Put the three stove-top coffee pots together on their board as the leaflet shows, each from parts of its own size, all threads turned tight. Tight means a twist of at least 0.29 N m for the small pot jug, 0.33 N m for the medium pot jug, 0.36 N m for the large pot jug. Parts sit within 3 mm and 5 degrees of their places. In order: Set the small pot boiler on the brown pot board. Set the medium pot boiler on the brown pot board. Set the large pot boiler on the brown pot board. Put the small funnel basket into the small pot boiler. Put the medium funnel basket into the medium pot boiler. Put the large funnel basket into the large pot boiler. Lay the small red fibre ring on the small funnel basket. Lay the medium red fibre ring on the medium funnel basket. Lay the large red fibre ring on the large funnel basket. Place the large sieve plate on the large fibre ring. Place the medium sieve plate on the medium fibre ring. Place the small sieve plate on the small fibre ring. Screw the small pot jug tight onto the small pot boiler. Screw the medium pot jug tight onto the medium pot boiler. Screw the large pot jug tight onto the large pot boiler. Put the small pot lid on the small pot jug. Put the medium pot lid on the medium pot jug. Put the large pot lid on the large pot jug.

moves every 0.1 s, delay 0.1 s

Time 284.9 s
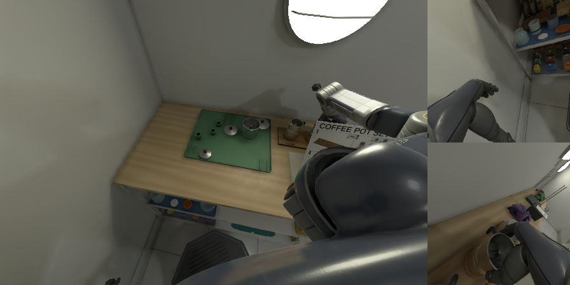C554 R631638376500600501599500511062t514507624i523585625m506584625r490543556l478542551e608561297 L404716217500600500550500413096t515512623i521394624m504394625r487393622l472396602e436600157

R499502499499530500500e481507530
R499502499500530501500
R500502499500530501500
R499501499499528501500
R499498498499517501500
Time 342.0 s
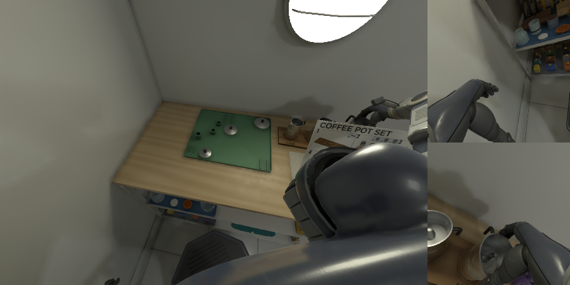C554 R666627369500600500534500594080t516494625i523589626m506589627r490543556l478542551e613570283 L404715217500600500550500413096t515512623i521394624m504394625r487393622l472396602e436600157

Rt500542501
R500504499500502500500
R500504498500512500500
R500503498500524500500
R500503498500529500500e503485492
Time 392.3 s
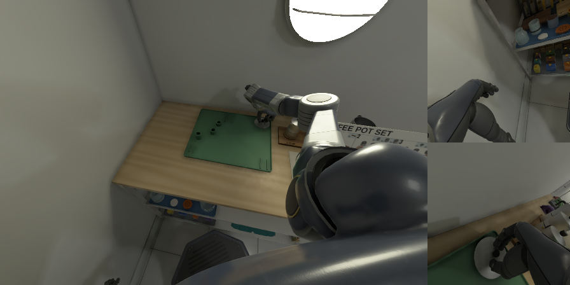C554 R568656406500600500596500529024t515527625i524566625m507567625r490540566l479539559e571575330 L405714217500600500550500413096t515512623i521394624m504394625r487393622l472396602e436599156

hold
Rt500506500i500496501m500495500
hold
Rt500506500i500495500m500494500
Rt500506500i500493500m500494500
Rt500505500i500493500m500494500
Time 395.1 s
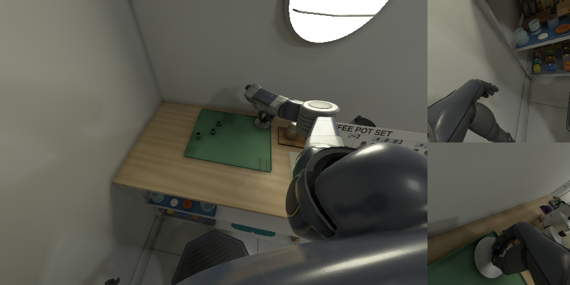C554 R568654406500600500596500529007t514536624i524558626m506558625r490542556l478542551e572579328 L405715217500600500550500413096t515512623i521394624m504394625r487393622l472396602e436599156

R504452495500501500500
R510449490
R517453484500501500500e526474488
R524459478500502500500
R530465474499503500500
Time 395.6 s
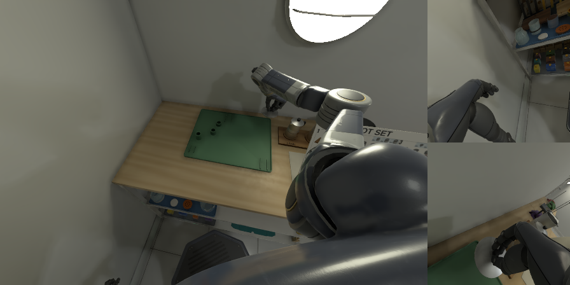C554 R573630402500600501596500528007t514536624i524558626m506558625r490542556l478542551e583567325 L405715217500600500550500413096t515512623i521394624m504394625r487393622l472396602e436599156

R534471472499503500500
R537476472500503500500
R540481472500504500500e526488471
R543484472499504500500e524489470
R544487473499503500500e522493469
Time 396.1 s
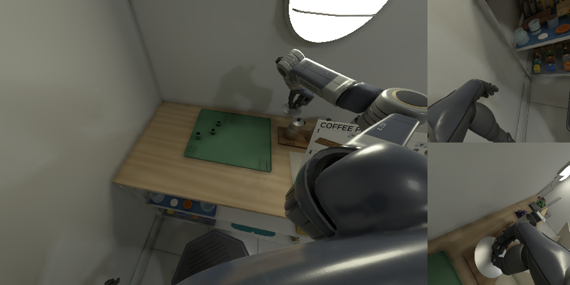C554 R592615388500600501598499522007t514536624i524558626m506558625r490542556l478542551e599559310 L404715217500600500550500413096t515512623i521394624m504394625r487393622l472396602e436599156

R545490475500503500500e519493470
R547492477500504500500e516495471
R547494478500504500500e514498471
R548496480500504500500e511497474
R549497482500504500500
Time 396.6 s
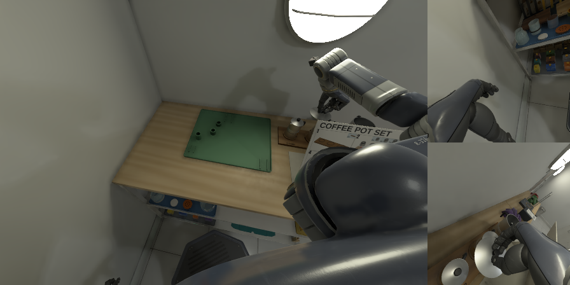C554 R617611374500600500599500515007t514536624i524558626m506558625r490542556l478542551e609556294 L404715217500600500550500413096t515512623i521394624m504394625r487393622l472396602e436600157

R550498484500504500500
R550500486500504499500
R551501489500504499500e502501492
R550502491501503500500e501500497
R547502492500503499500
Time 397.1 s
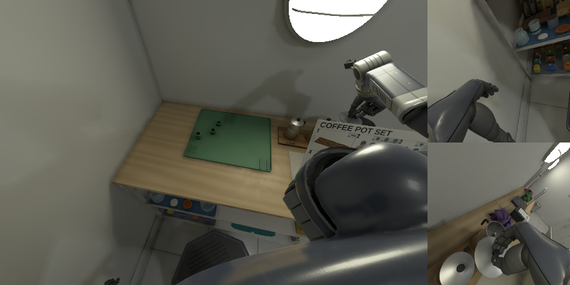C554 R645610367500600500600500508007t514536624i524558626m506558625r490542556l478542551e612556286 L404714217500600500550500413096t515512623i521394624m504394625r487393622l472396602e436599156

R541502494500503499500
R531502497
R521502499501502500500
R510501500
R502499500500500499500
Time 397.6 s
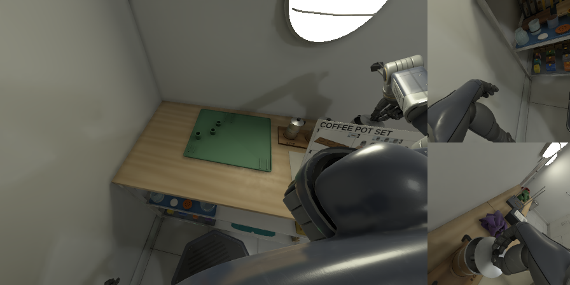C554 R666612364499600500600501503007t514536624i524558626m506558625r490542556l478542551e611559289 L404714217500600500550500413096t515512623i521394624m504394625r487393622l472396602e436599156

hold
hold
R499499499
hold
R498499499
hold
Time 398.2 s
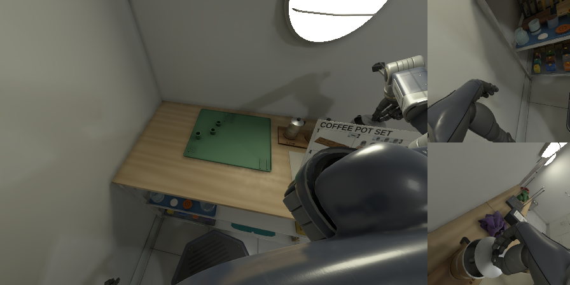C554 R667612364500600500600500503007t514536624i524558626m506558625r490542556l478542551e611559289 L404714217500600500550500413096t515512623i521394624m504394625r487393622l472396602e436599156

hold
hold
R497502505
R495505511t503514495i498490496m500495498r500501500
R495507510
R497508505
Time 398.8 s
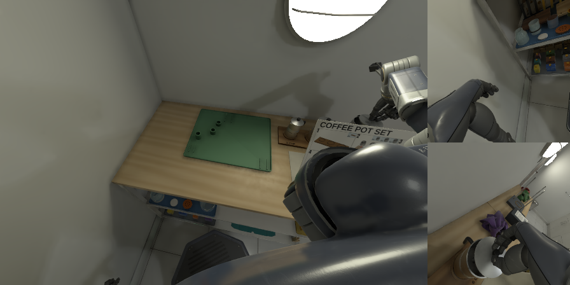C554 R666613367500600500600500503007t514536624i524558625m506558625r490542556l478542551e610560292 L404714217500600500550500413096t515512623i521394624m504394625r487393622l472396602e436599156

R498508501
R499506499
R499504499
R499503499
hold
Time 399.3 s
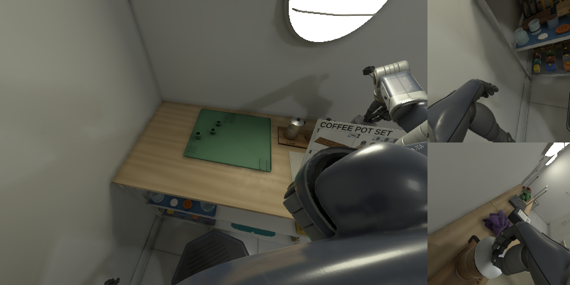C554 R665617368500600500600500503007t514536624i524558625m506558625r490543556l478542551e609562293 L404714217500600500550500413096t515512623i521394624m504394625r487393622l472396602e436599156

R499500499
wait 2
Rt501507498i499495499m500498499
Rt499500500i500499500m500499500
Rt500498500i500501500m500502500
R500499499t500497500i500503500m500503500
Rt500497500i500504500m500504500
Rt500494500i500507500m500507500r500499502l500499501
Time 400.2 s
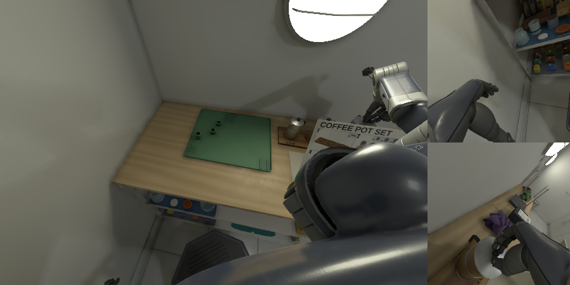C554 R665618368500600500600500503011t514533624i524560626m506559625r490543556l478542551e610562293 L404714217500600500550500413096t515512623i521394624m504394625r487393622l472396602e436599156

Rr500500504l501498505
Rt501496500r500499504l500499503
Rr501497504l501498505
Rr500498504l500500503
R499498499r500498504
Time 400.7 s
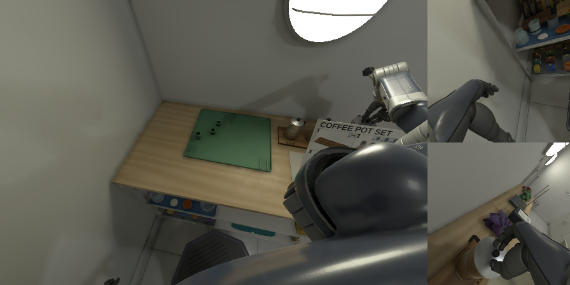C554 R665618368500600500600500503024t515528624i524567626m506566625r490541560l478540555e610562293 L404714217500600500550500413096t515512623i521394624m504394625r487393622l472396602e436599156

R499496499r500500502l500500502
R499495499r500500502
Rr500500502
Rr500500502l501500501
hold
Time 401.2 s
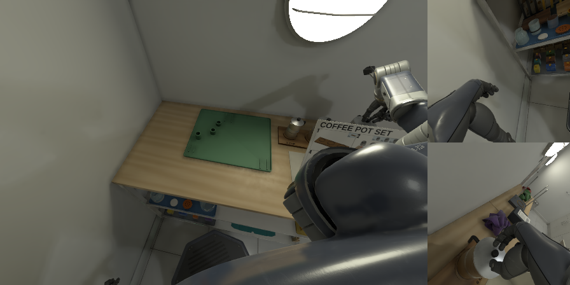C554 R665617368500600500600500503024t515527624i524567626m506566625r490540565l478540558e610562293 L404714217500600500550500413096t515512623i521394624m504394625r487393622l472396602e436599156

hold
R499489500t500492500i499508500m500508500l500499501
R497478500t500483500i499516500m500517500e501487499
R489475499t500483500i500516500m500517500e502484495 Le500499501
R479478497e503487489
R465487497500498500500e505491485
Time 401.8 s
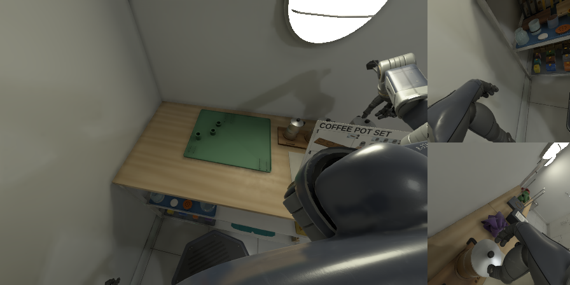C554 R663611368500600500600500503051t515514625i524580626m506581625r490540566l479539560e610558292 L404715217500600500550500413096t515512623i521394624m504394625r487393622l472396602e436600157

R454494498500496501500
R449499500500495501500
R446503501500494500500
R444505503500493500500e500498500
R445506504499493501500
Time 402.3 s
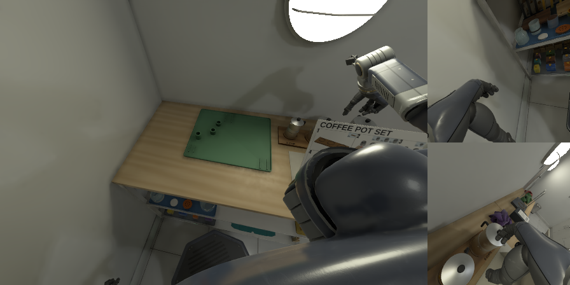C554 R639607368501600501599499511060t515509624i524584626m506585625r490540566l478539560e612555286 L404714217500600500550500413096t515512623i521394624m504394625r487393622l472396602e436599156

R445506505499493501500
R445506506500493501500
R445506507500493501500e494502517
R446505507500493500500e492500520
R446504506500493500500e490499522
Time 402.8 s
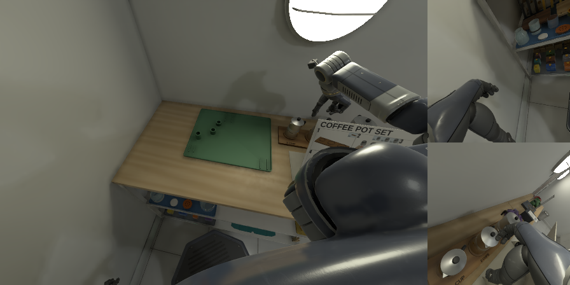C554 R609611371500600500597500524060t515509624i524584626m506585625r490540566l478539560e611556291 L404714217500600500550500414096t515512623i521394624m504394625r487393622l472396602e436599156

R445504505500493501500
R446502505500493501500
R446502505500494500500e484502527
R447502505500495500500e481501529
R450501504499495500500e480503528
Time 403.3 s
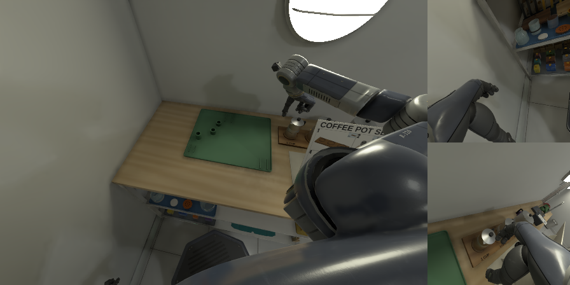C554 R579612375500600501593500536060t515509624i524584626m506585625r490540566l478539560e604557304 L404714217500600500550500413096t515512623i521394624m504394625r487393622l472396602e436599156

R459500504499496500500e481502523
R470500503500497501500e485502517
R484499501e493501508
hold
R500500498500500500500
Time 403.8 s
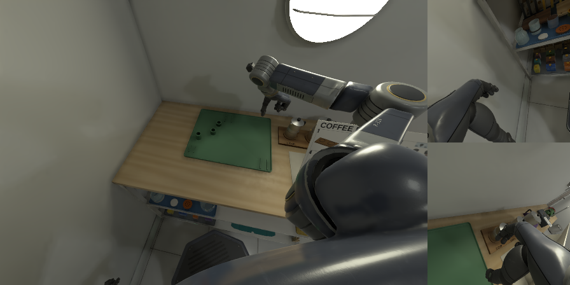C554 R560614377500600500591500542060t515509624i524584626m506585625r490540566l478539560e595559315 L405715217500600500550500414096t515512623i521394624m504394625r487393622l472396602e436600156

hold
R500499499
hold
hold
hold
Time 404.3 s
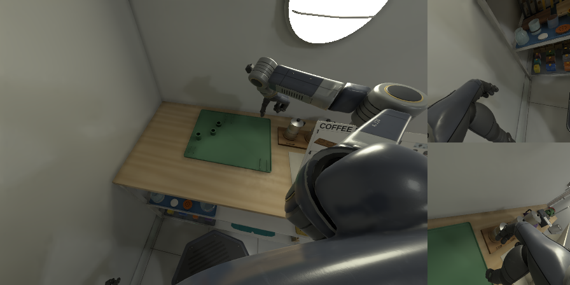C554 R560614377500600500591500542060t515509624i524584626m506585625r490540566l478539560e595559315 L405716217500600500550500413096t515512623i521394624m504394625r487393622l472396602e436600157

hold
hold
hold
hold
hold
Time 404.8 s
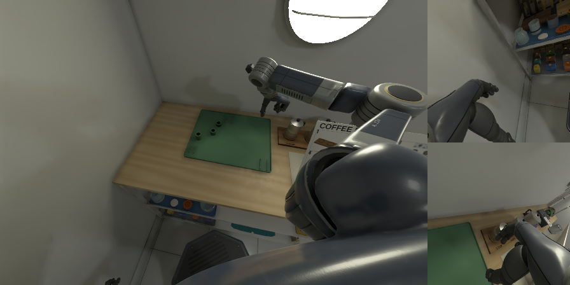C554 R560614377500600500591500542060t515509624i524584626m506585625r490540566l478539560e595559315 L405716217500600500550500413096t515512623i521394624m504394625r487393622l472396602e436600157

done
